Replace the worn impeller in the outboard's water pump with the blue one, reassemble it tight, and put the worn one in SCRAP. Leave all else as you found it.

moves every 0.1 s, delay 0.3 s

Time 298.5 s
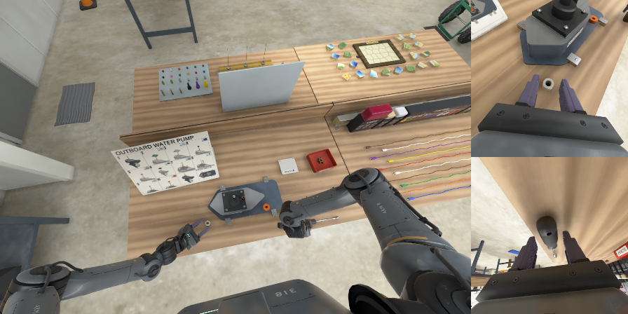C569 R592735249553584509484500599052e599623273 L464733249559564549564500423042e386623213 E488569

R499488499495500526500e563452470 L503505502
R494489501496500527500e554459463 L500502501
R484493506498503527500
R474498511498507526500
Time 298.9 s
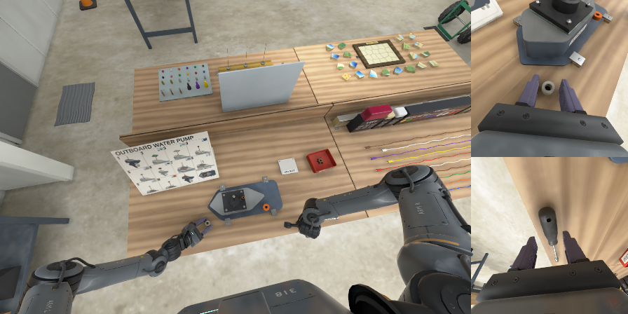C569 R592730248531595504485501599052e621608269 L467738251559564549564499423042e390627214 E488569

R464501515498510525500
R458504516499513524500
R457505516500513523500
R457505517501513523500
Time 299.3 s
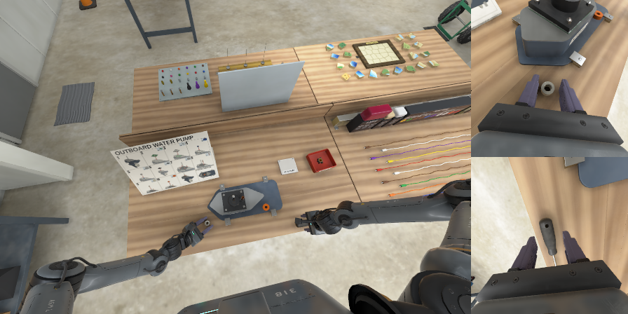C569 R586726251492600499490500599052e637595258 L467738251559564549564499423042e390627214 E488569

R456504518502514524500
R457504519503514524500
R460503518504513522500
R463503516505512520500
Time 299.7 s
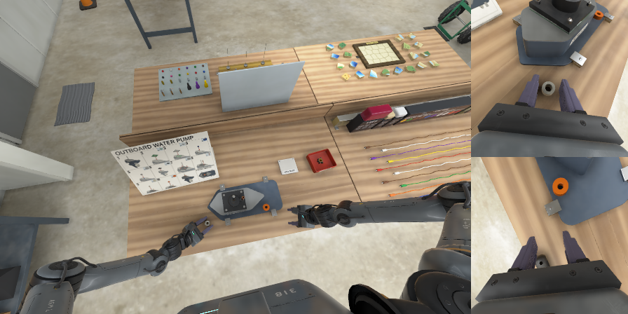C569 R568728258459591504509500600052e635600257 L467738252559564549564500423042e390627214 E488569

R470502513505509516500
R480501509504507511500 L500500500500500500476
R490501505
hold
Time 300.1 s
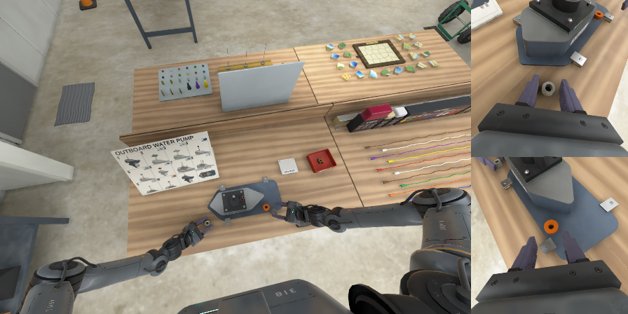C569 R550729266433572519528500596052e630611255 L467738252559564549564500423042e390627214 E488569

hold
R501500500500500500500
hold
hold
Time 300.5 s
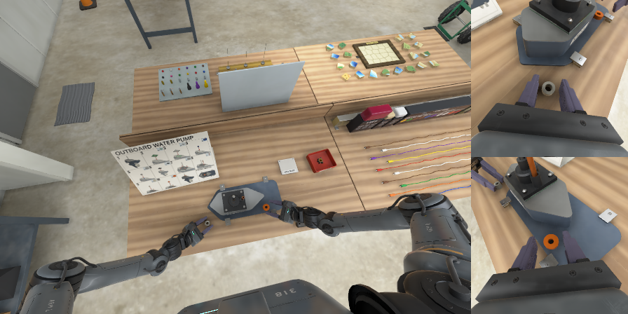C569 R544730269428564526534500594052e627616254 L467738252559565549564500423041e390627214 E488569

hold
R496506501 L500489500500500500493
R492512502 L500478500500500500504e487486503
R490513502 L500472501e485483504
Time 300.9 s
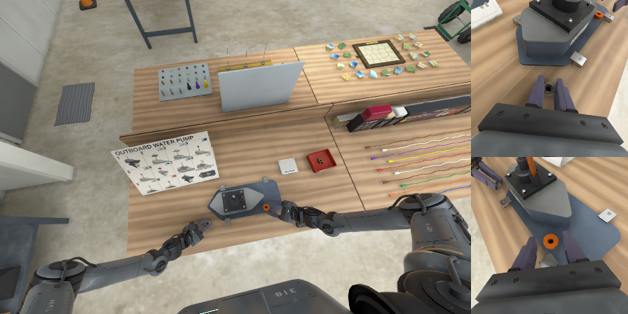C569 R545730269428564526534500594052e627616254 L467738252559564549564500423023e390627214 E488569

R493510503 L504469503
R496509502 L511463507
R496508502500500500477 L515459511
L517456514
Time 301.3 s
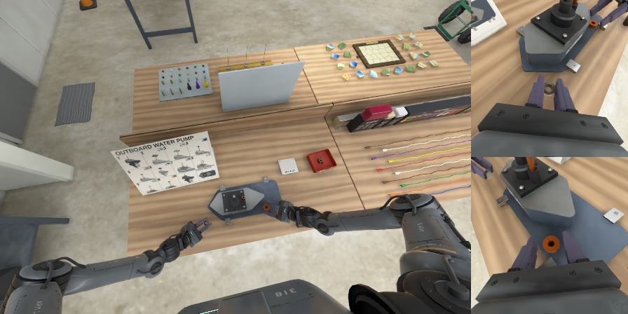C569 R542734270428564526534500594052e623620254 L467729252559565549564500423023e386622215 E488569

R499501500 L518456515
L520455515e492484509
R500500500 L519456515e494485510
L519456515e495486509
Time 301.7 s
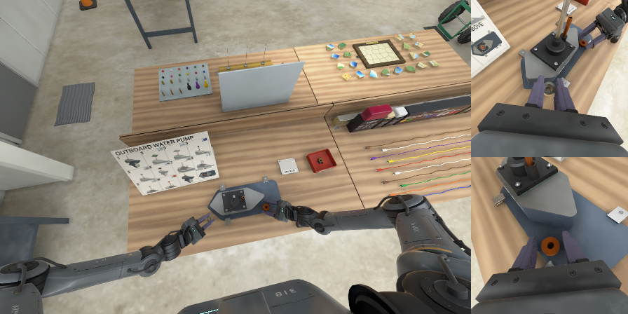C569 R540737270428564526534500594043e621622254 L474710257559565549564500423023e380614216 E488569

L519456515e497488510
R500500500500500500494 L520460516e500490514
L522467517e505494519
L525478519e511501523
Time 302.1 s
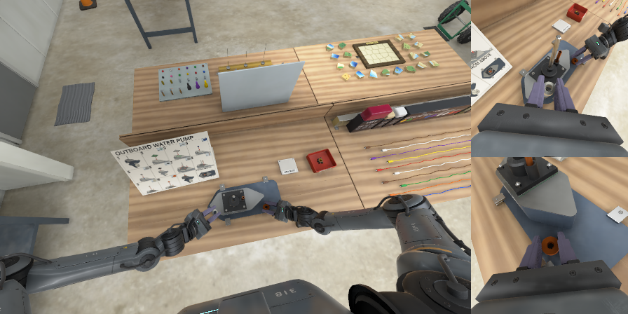C569 R540737270428564526534500594033e621622254 L482691263559565549564500423023e377607220 E488569

L526490519e516506526
L527497521e520508527
L526501520e521509524
L517505514e516508516
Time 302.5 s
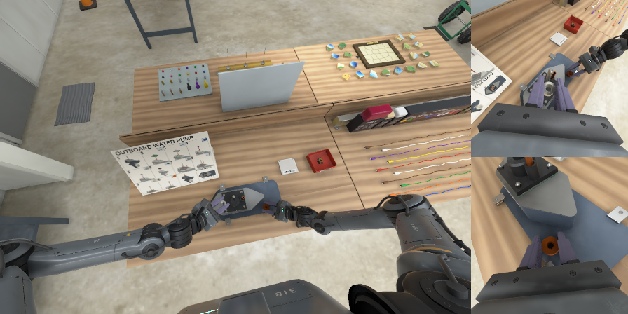C569 R540737270428564526534500594033e621622254 L493678271559565549564500423023e379604228 E488569

L508507506e509506507
L502505501e504504502
Le501501500
hold
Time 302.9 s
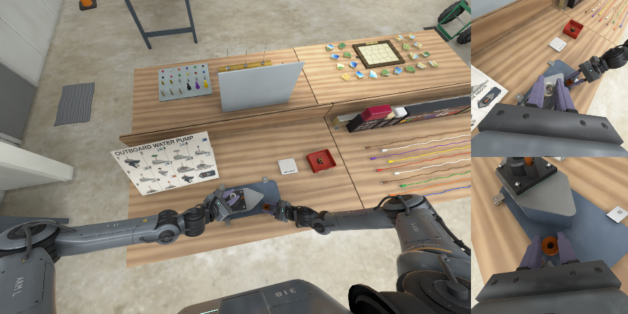C569 R540737270428564526534500594033e621623254 L502680278559565549564500423023e387608238 E488569

L500500500
hold
L500500500
hold
L499503500
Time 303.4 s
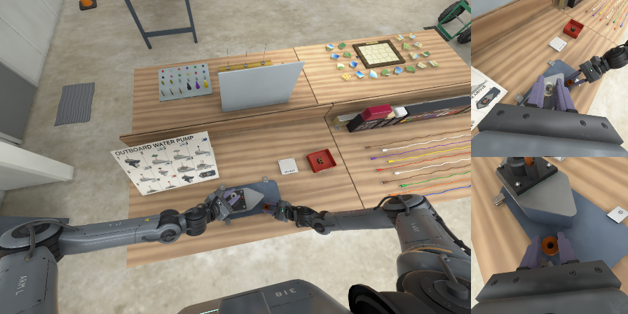C569 R540737270428564526534500594033e621622254 L502680278559565549564500423023e387609238 E488569

L499507500
L500508500
L500509500
L500514500
L500520500
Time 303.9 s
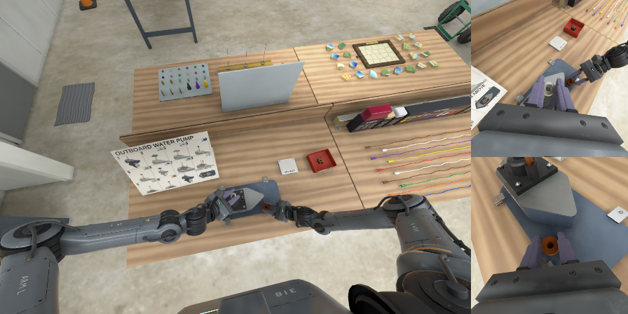C569 R540737270428564526534500594033e621622254 L502682278559565549564500423023e388609238 E488569

L500528500
L500534500
L500538500
L500537500
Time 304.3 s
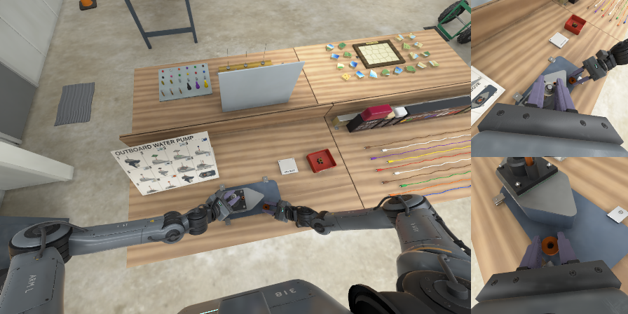C569 R540737270428564526534500594033e621622254 L502690278559564549564499423023e390612237 E488569

L500531500e513513500
L499525500e511510501
L500517500
L500511500
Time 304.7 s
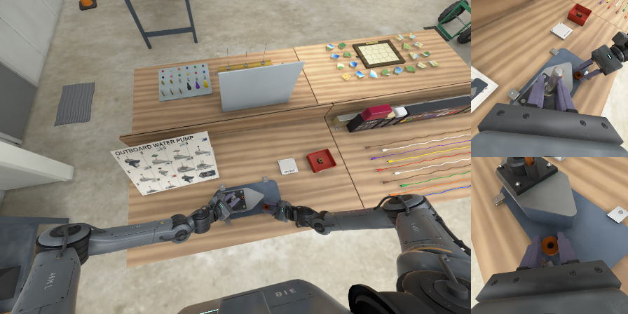C569 R540737270428564526534500594033e621622254 L502706278559565548564499423023e395620236 E488569

L500505500
hold
hold
L499501500500500500519
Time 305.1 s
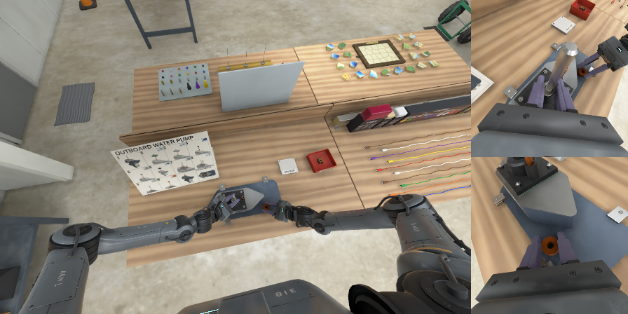C569 R540737270428564526534500594033e621622254 L502712278559564549564499423023e399623236 E488569

hold
hold
hold
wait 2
R500494500 L498495497
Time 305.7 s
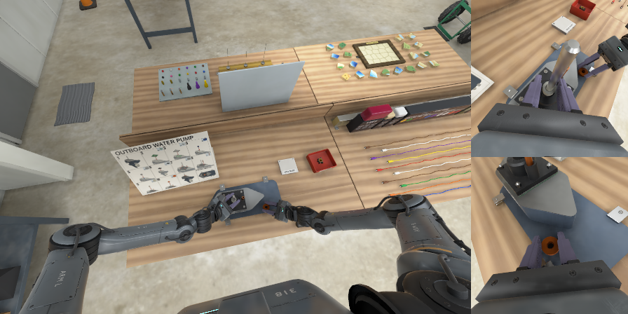C569 R540737270428564526534500594033e621622254 L502712278559564549564500423040e399623236 E488569

R500484500e508488505 L492488492
R499476500e511483506 L486483488
R496472501e513481505 L482480486
R492468501e514481504 L478482482
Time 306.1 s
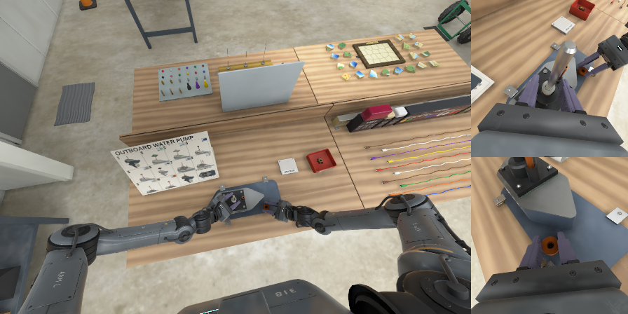C569 R540735270428564526534500594033e621622254 L501711277559564549564499423042e398623236 E488569

R485462503e514480505 L473487477501500500500
R480458503e512480505 L469493473
R477456504e509481505 L466497471500499500500
R476456504500500501500e507483505 L469498474
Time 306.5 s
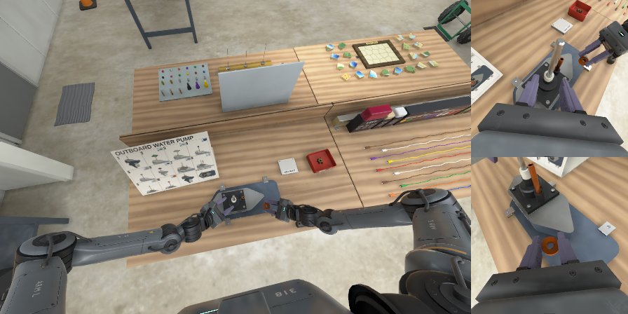C569 R538722271428565526534500594033e627614256 L492703270559564549564500423042e389617231 E488569

R475456504 L475499479
R476457504 L485499486
R477457504 L494500494
R476459505
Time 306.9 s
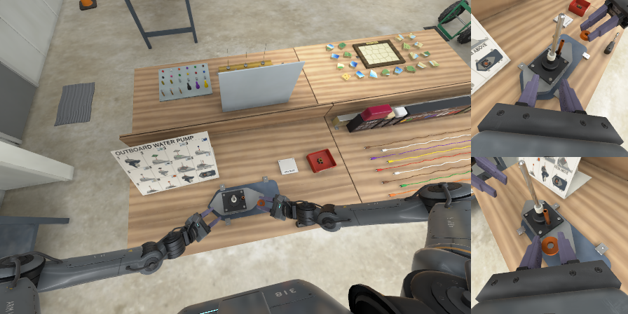C569 R528702272428564526534500594033e632605259 L478702259558564550565500424042e379611220 E488569

R474465505
R470474504
R468485504
R467494505e476513520
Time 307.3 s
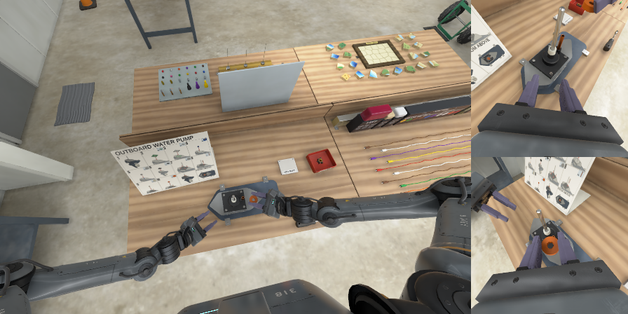C569 R517684274428564526534500594033e633600261 L476702256559564550565500424042e376609217 E488569

R467500506e473514521
R473503505
R485507502
R495507500
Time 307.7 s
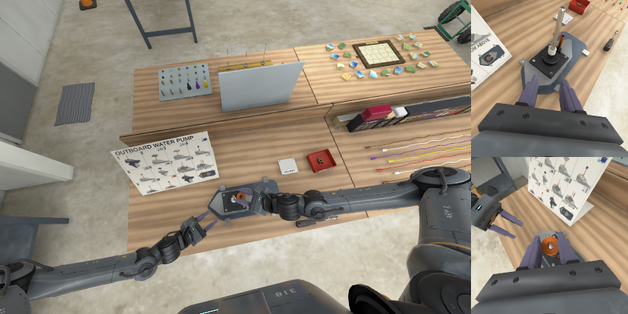C569 R503678276428564526534500594033e626604268 L476702256558564550565500424042e376609217 E488569

R499504500
hold
hold
hold
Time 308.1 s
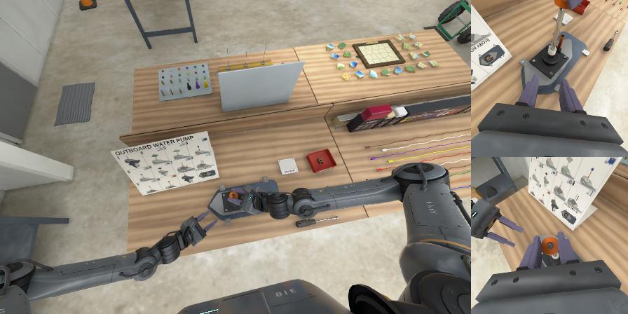C569 R497681277428564526534500594033e619608272 L476701256558564550565500424042e376609217 E488569

R501503500
R501507500
R500509500
R500510500
R500518500
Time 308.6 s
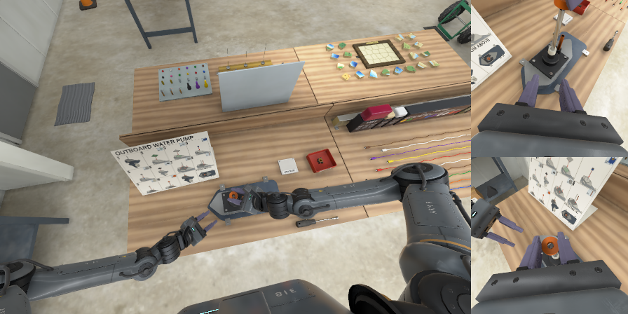C569 R497681278428564526534500594033e619608272 L476701256558564550565500424042e376609217 E488569

R501528500
R500535500
R500538500
R500534500
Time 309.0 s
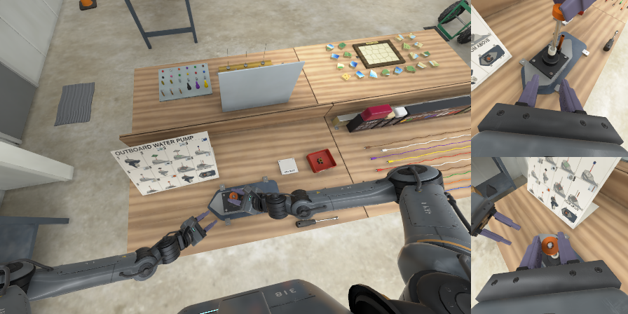C569 R497687278428564526534500594033e617611271 L476701256558564550565500424042e376609217 E488569

R501528500
R501520500
R500512500
R500506500
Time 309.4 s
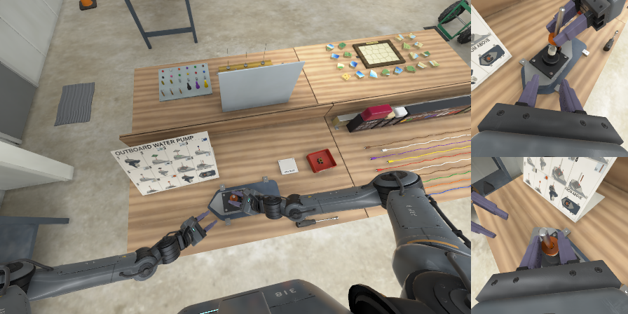C569 R497702278428564526534500594033e612618269 L476701256558564550565500424042e376609217 E488569

hold
hold
R501500500500500500519
hold
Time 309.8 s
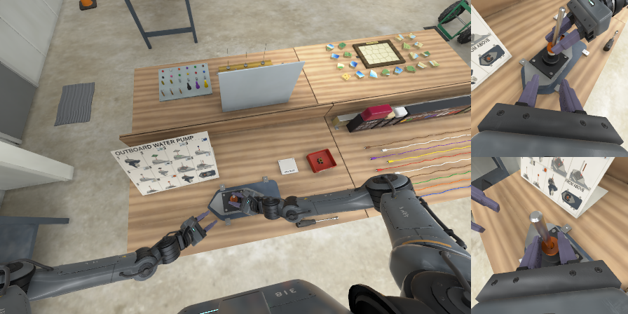C569 R497708278428564526534500594033e610621268 L476701256558564550565500424042e376609217 E488569

R500500500
hold
hold
hold
R501499500e499497503
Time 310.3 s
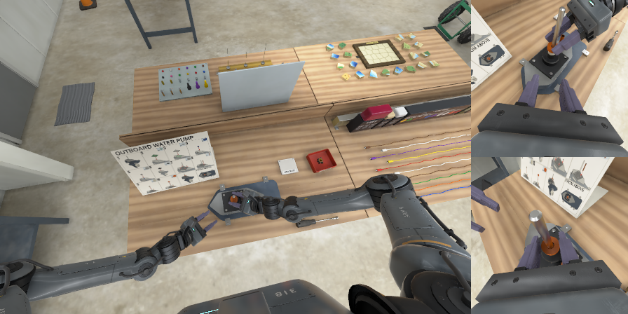C569 R497708278428564526534500594044e610621268 L476701256559564550565500424042e376609217 E488569

R507493498
R514485495
R520481492
R524480491
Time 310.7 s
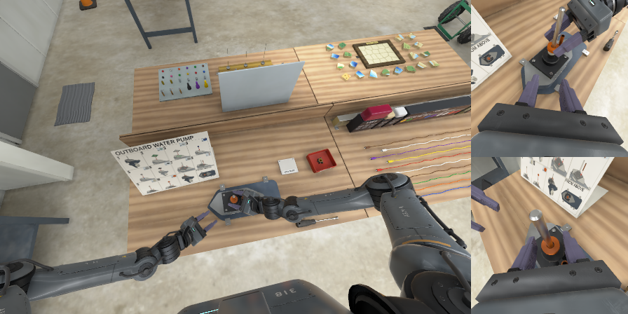C569 R498708277428564526534500594052e610620269 L475701256558564550565500424042e376609217 E488569

R530487490
R536495487
R540501485500500500500
R540504485
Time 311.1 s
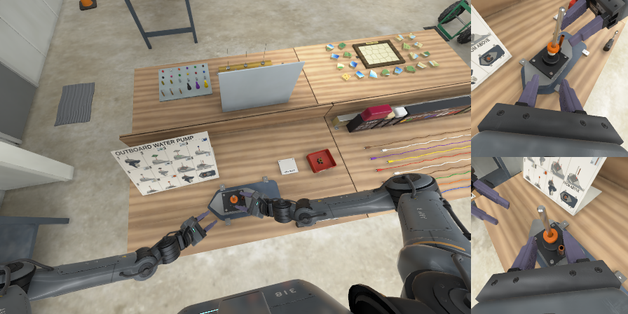C569 R507700274428564526534500594052e619614267 L476702256559564550565500424042e376609217 E488569

R534504488
R526503491
R513502495
hold
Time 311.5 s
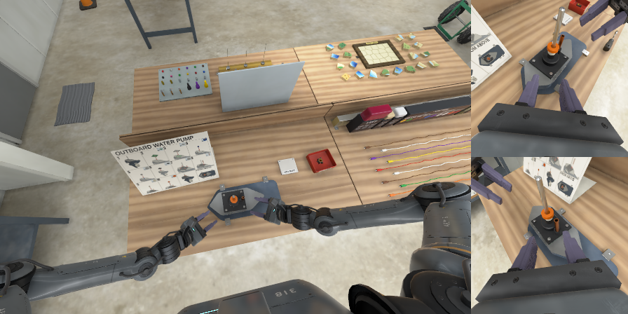C569 R524701268428564526534500594052e630607259 L476702256559564550565500424042e376609217 E488569

hold
R500500501
hold
hold
